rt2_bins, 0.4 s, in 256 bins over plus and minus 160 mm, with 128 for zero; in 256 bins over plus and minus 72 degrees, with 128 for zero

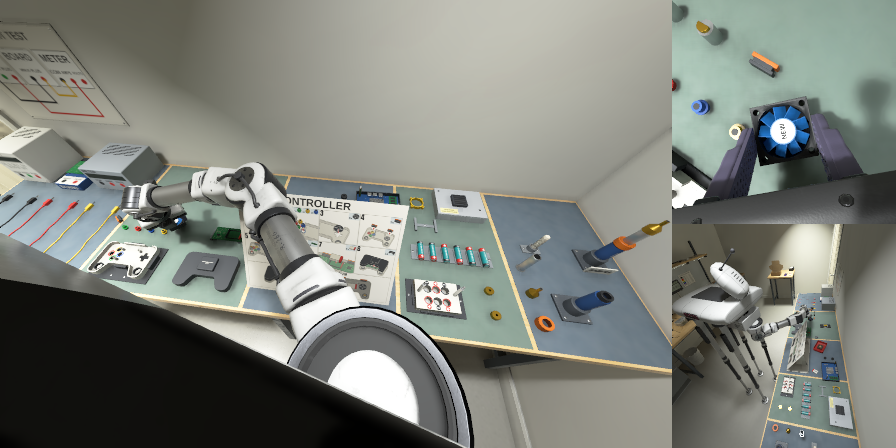R 480 708 45, 26 40 -88, 83 -55 0, 49. Base. Head 21 54. Camera 239 26 659, 56 21 -80, 35 -94 0

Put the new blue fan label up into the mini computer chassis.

0 181 100 156 128 128 121 155 128 128 128 128 128
